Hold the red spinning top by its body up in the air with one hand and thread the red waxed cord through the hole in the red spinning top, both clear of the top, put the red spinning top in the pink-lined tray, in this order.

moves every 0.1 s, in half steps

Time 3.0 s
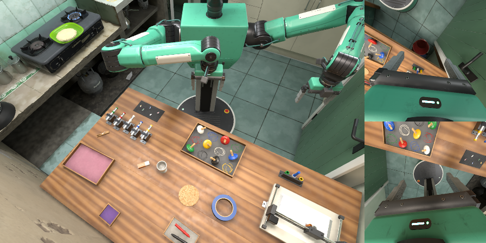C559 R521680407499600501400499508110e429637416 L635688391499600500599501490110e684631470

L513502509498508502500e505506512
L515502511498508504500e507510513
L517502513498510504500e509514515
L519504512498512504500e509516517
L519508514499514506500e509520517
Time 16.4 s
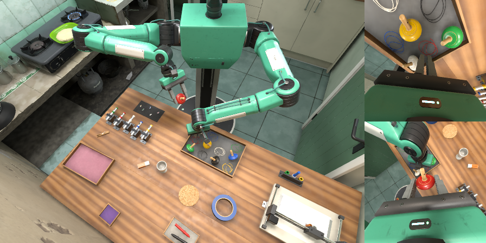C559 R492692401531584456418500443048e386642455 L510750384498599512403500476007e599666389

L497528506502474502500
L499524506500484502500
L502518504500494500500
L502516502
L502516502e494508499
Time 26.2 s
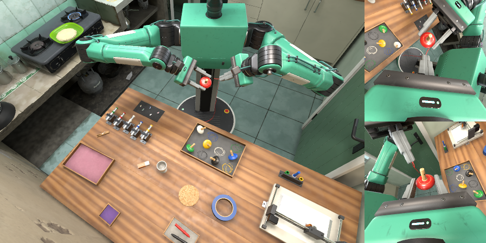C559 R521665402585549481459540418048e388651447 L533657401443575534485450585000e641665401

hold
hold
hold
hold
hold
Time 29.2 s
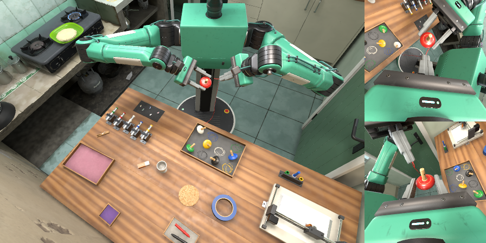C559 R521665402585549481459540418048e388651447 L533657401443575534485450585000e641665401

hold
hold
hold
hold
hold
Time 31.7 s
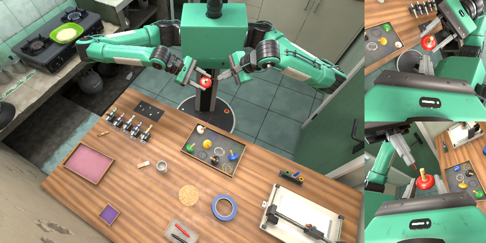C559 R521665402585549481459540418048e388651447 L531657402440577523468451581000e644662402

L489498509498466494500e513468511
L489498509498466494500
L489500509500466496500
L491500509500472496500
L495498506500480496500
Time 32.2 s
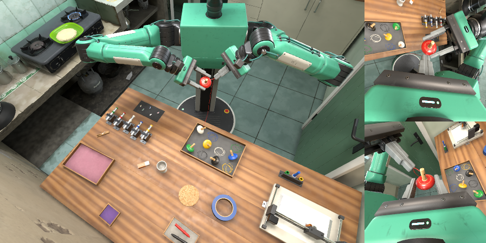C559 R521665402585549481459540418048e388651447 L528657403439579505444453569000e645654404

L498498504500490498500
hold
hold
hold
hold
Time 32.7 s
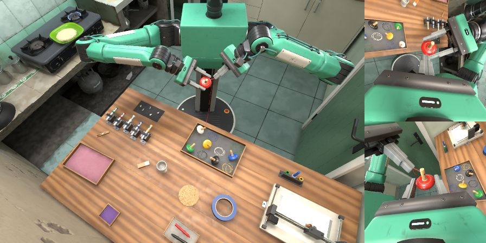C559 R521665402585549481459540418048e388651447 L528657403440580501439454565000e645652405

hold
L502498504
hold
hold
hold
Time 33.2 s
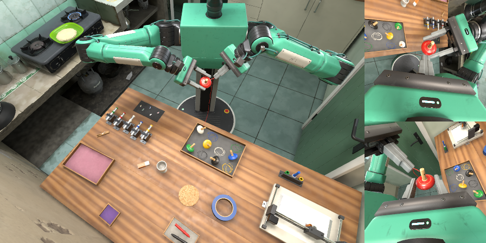C559 R521665402585549481459540418048e388651447 L528657404440580501439454565000e645652405

hold
hold
hold
hold
L496498500
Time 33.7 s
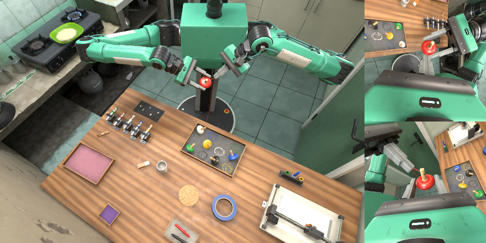C559 R521665402585549481459540418048e388651447 L528657404440580501439454565000e645652405

L492498499
hold
L498500500
L498500502
L496498502
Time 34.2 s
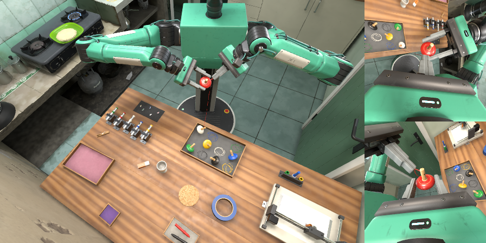C559 R521665402585549481459540418048e388651447 L526658403440580501439454565000e644652404

L496498502
L496500502
L494500501
L494498501
hold
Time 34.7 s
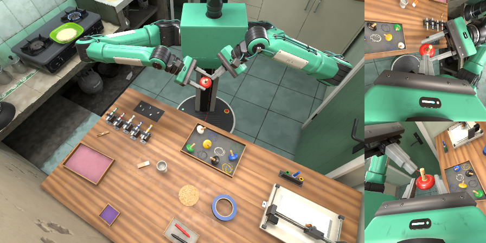C559 R521665402585549481459540418048e388651447 L525658403440580501439454565000e642652403

hold
hold
hold
hold
hold
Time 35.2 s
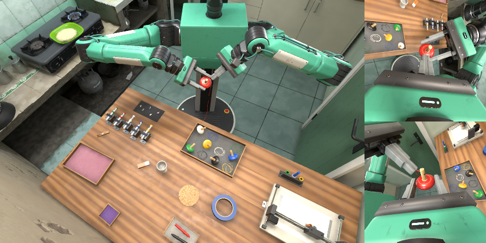C559 R521665402585549481459540418048e388651447 L525657403440580501439454565000e642652403

L498500502
L494500501
L492500499
L492500499
L494500501
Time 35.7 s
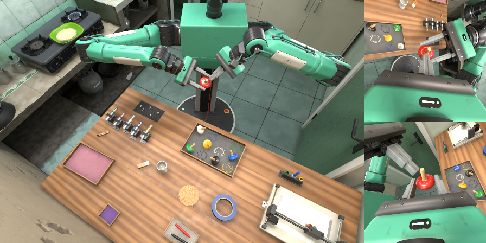C559 R521665402585549481459540418048e388651447 L523658402440580501439454565000e641652402

L494500501
L494500499
R502498502504500500500 L494500499502498502500
R501496506516498503500 L496500500514498503500e502510498
R499496510529498508500 L500498502529498506500
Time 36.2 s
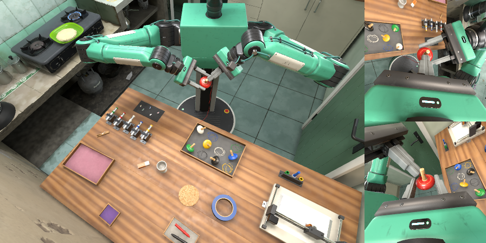C559 R521665403585551484459544420048e389651446 L521658401440580504439451562000e639653402

R501494510537498507500 L502496504537498509500
R501494510537498507500 L502496502539498509500
R501494510537496509500 L502496502537498509500
R499492510535498507500e516492481 L500496504533498507500e502530496
R501494508520498504500 L500498504520500504500
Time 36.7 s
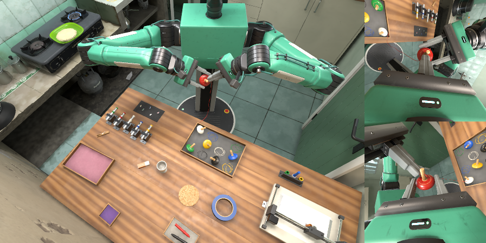C559 R520663405581559505456566438048e393649441 L521658401434569528442429540000e640661400

hold
R500498504500500500500 L500498504
hold
hold
hold
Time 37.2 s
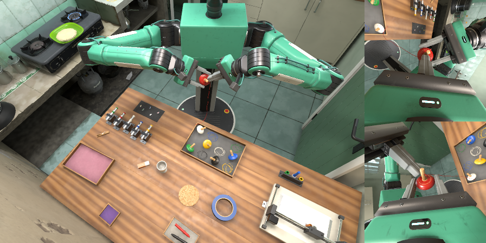C559 R520663405580559507456567440048e393649441 L521658402433568531443427538000e640662400

hold
hold
L500498504500500500510
hold
hold
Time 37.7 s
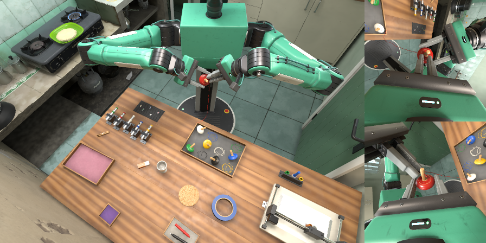C559 R520663405580559507456567440048e393649441 L521658402433568531443427538010e640662400

hold
L502498502500502500500
L502494500500514496500
L504488496497526492500
L503486494497532492500
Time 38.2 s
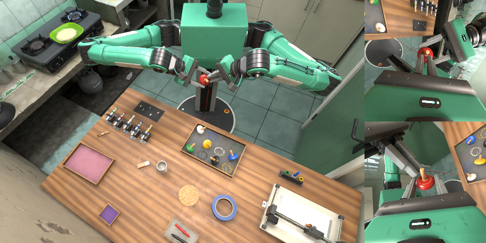C559 R520663405580559507456567440048e393649441 L521656401439570537445429544010e636662398

L503486494497534492500e452488482
L505486494495534490500e452484484
L504486496495534490500e448484484
L496492496497534490500e443484485
L487496493497534490500e437484485
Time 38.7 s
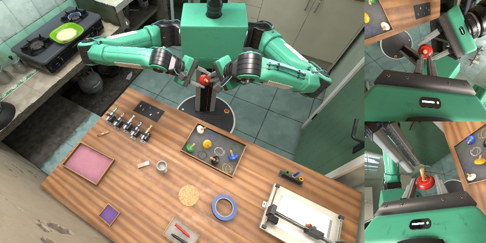C559 R520663405580559507456567440048e393649441 L522653399460576551457435562010e622658394

L479498494497532492500
L476500496495532492500
L476502496495534490500
L476502496497532490500
L476504498497528492500e438486499
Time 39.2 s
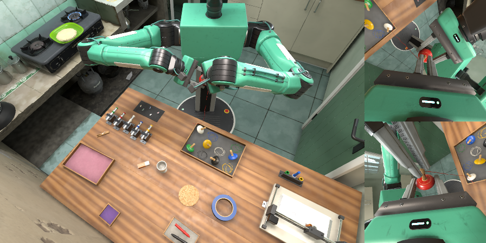C559 R520663405580559507456567440048e393649441 L516653396482579558472439574010e602654391

L480508502498524494500e456480504
L489516509e480490502
L493518515498504500500
L499512512
hold
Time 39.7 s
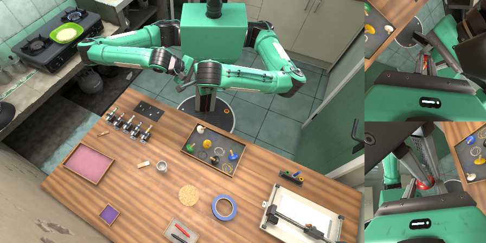C559 R520663405580559507456567440048e393649441 L511657398493581559480441579010e596652391

L502498502
hold
hold
hold
L504498504
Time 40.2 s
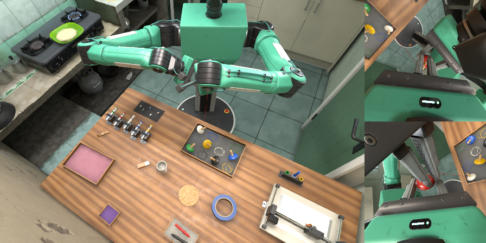C559 R520663405580559507456567440048e393649441 L511657398493581559480441579010e596652391

hold
L504498502
hold
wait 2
L502502506
L503504510
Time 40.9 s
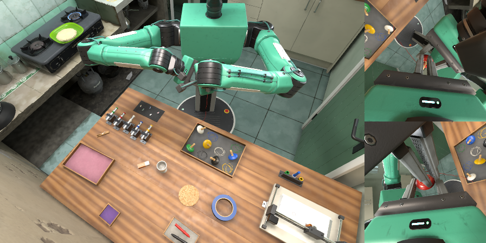C559 R520663405580559507456567440048e393649441 L511658398493581559480441579010e596652391

L509504509
L515500507
L517498507
L513498507
hold
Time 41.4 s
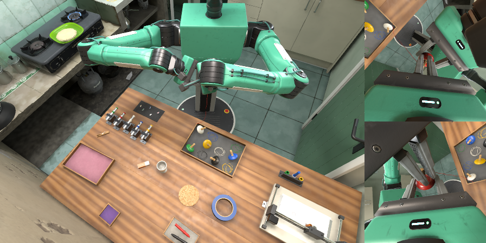C559 R520663405580559507456567440048e393649441 L514658399493581559480441579010e599653391

L504498502
hold
hold
L502500502500500500490
hold
L502498504
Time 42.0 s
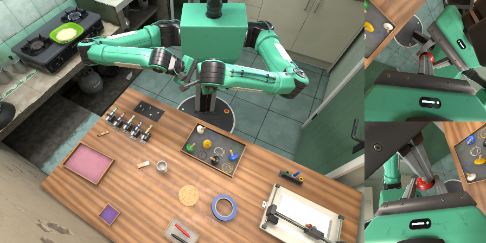C559 R520663405580559507456567440048e393649441 L514658399493581559480441578000e599654391

hold
hold
R504498504 L502498500
R506500505 L498498498498498502500
R509500507 L496498494497492510500
R509498509 L493496491496484520500
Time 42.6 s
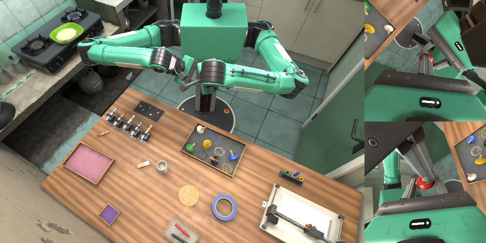C559 R520663405580559507456567440048e393649440 L513658398489581557480442579000e600654391

R511498511 L493496487494480527500e542518500
R513498513 L491496485492480527500e542514502
R515498517 L486496481492480527500
R516498519 L480496478494480525500
R516498521 L478498474497488514500
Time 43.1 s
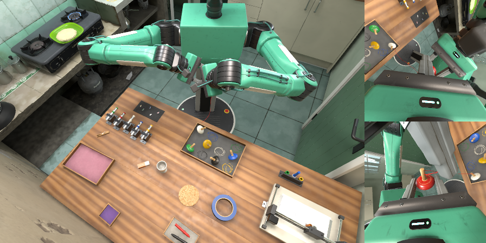C559 R523663408580559507456567440048e394648440 L509658394462579549480442579000e610659391

R518498521 L476498474499496506500
R518498523 L472498474
R520500522 L474498474
R520498522e511488493 L476500472
R518498523e510488495 L480500474
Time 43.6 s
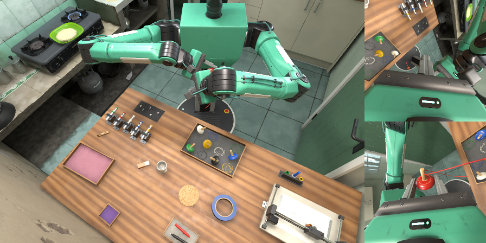C559 R528663414580559507456567440048e396645438 L501658385457577547480441578000e602659390

R510498523e504494500 L492498473
R500498522e495500506 L506498475
R491498515e489504511 L519498482
R487498511 L525498490
L520498496
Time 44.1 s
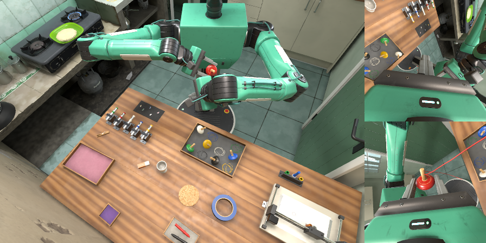C559 R527663418580559507456567440048e395644441 L503657379457577547480441578000e601658390

hold
R502500502
hold
hold
hold
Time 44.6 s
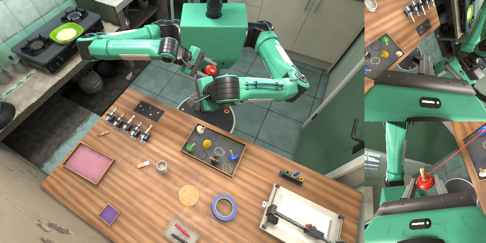C559 R527663419580559507456567440048e394644441 L503658378457577547480441579000e602658390

hold
R504498504
hold
hold
R502498502
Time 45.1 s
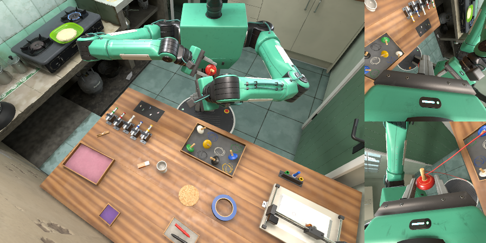C559 R527663419580559507456567440048e395644441 L503657378457577547480441579000e602658390

hold
hold
hold
hold
hold
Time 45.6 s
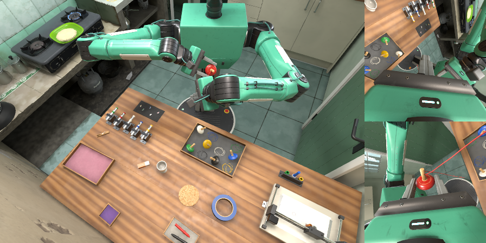C559 R527663419580559507456567440048e395644441 L503657378457577547480441579000e602658390

hold
hold
hold
hold
hold
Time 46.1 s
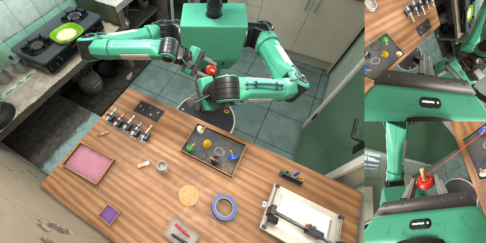C559 R527663419580559507456567440048e395644441 L503657378457577547480441579000e602658390

hold
hold
hold
hold
hold
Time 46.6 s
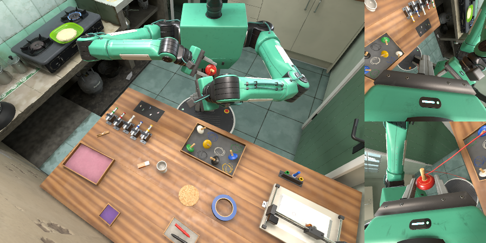C559 R527663419580559507456567440048e395644441 L503657378457577547480441579000e602658390

hold
hold
hold
hold
hold
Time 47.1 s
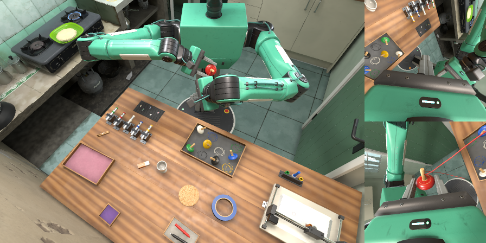C559 R527663419580559507456567440048e395644441 L503657378457577547480441579000e602658390

hold
hold
hold
hold
hold
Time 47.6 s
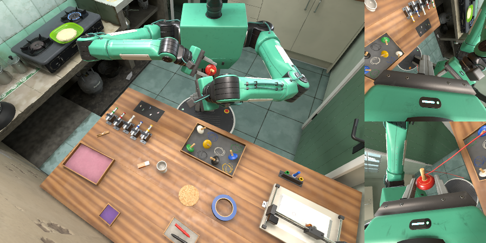C559 R527663419580559507456567440048e395644441 L503657378457577547480441579000e602658390

hold
hold
hold
hold
hold
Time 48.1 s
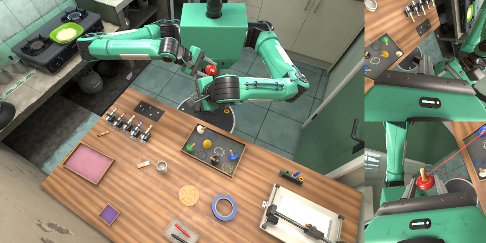C559 R527663419580559507456567440048e395644441 L503657378457577547480441579000e602658390

hold
hold
hold
L502498502500500500525
hold
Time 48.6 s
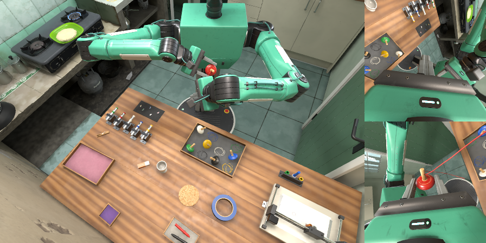C559 R527663419580559507456567440048e395644441 L503657378457577547480441578008e602658390

hold
L502498504
hold
L517498511e514498501
L538498521e538504503
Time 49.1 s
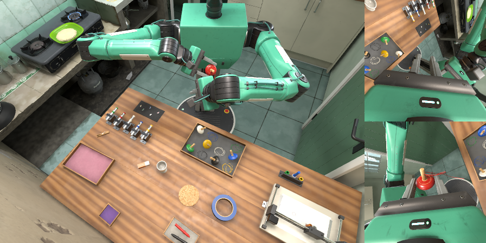C559 R527663419580559507456567440048e395644441 L504658379457577547480441578025e603658390

R488502495502504504500 L565498535e565510507
R463510485503508508500 L588498545
R433516472505512514500 L599498552
R408524460507516517500e464514547 L599498552e592518522
R394528453506518520500e462514553 L584498545
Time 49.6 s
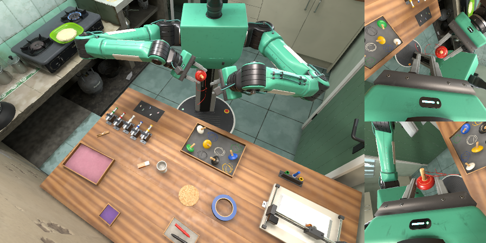C559 R513667412575566502445565447048e388647449 L527657390456577546480441579025e626662394

R389528451506520522500e468512551 L563498535
R389530451506520522500 L536500521
R389530451506522522500 L515500509
R387530451506522522500
R389528451504522522500e485508531
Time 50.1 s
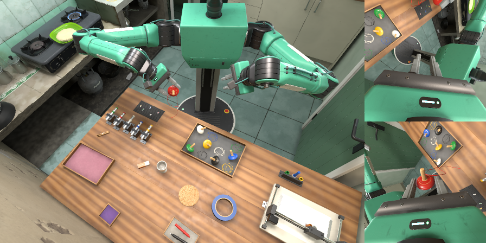C559 R482675398561579493425555463048e380652462 L536658395457577547480441578025e635664398

R391526451502524520500e488502529
R392524453502524520500
R390526453502524520500
R389528451502524520500
R389528449502524518500
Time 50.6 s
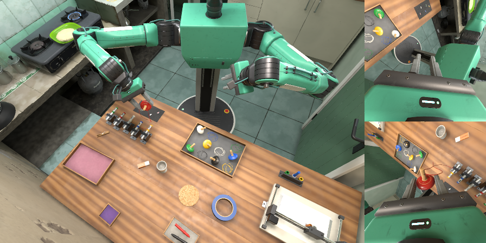C559 R455682386545588484412542481048e377655470 L536658395457577547480441578025e635664398

R391526451500524518500e497502508 L502498502
R392524453500524518500e500498502
R389524451498526518500e500500500
R389524451498526518500
R387524451498526518500
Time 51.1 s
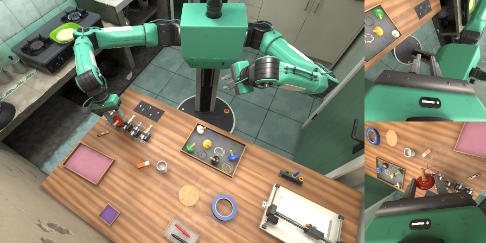C559 R421690370525594476404527505048e376656471 L536657395457577547480441578025e634664397

R389524451496524518500
R391524451493524517500
R391524451493526517500e508496477
R391522451493526517500
R389520451491526517500
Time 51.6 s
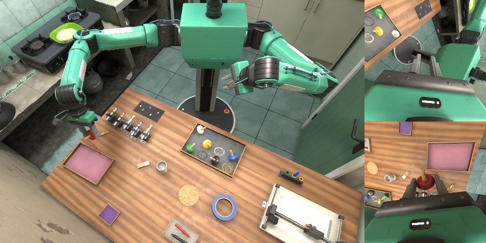C559 R390698357504595468405513527048e377656467 L535658395457577547480441578025e634664398

R391522451491526517500
R396530453491524515500
R402542456489524515500
R423558464489522515500e513510467
R452572476489520515500e508518477
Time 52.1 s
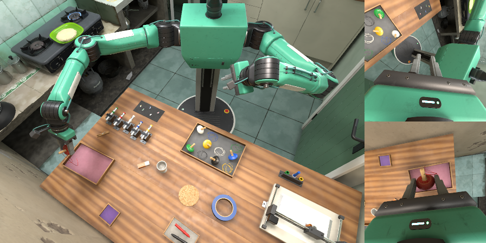C559 R362710345484592463412504547048e380659459 L535658395457577547480441578025e635664398

R477580488489520513500e503528486
R492586497489518511500e501528490
R504586506493512509500e501522492
R515582517e498526500
R520578522e496528504
